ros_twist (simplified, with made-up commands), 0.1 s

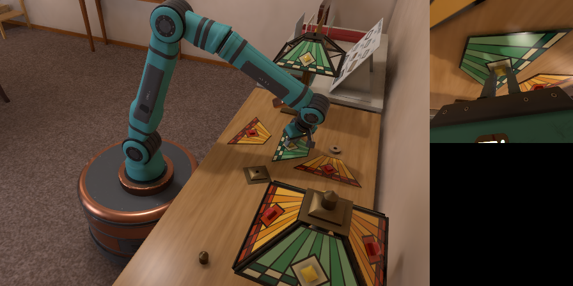R 606 323 21, -36 16 -92, -41 -91 0, 21. Base. Camera 1061 -620 809, -53 58 -62, 74 68 1

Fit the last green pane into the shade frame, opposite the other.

twist: {linear: {x: -0.028, y: 0.002, z: 0.109}, angular: {x: -0.07, y: -0.05, z: -0.09}}
gripper: {position: 0.000}
cmd_vel: {linear: {x: 0.000, y: 0.000}, angular: {z: 0.00}}
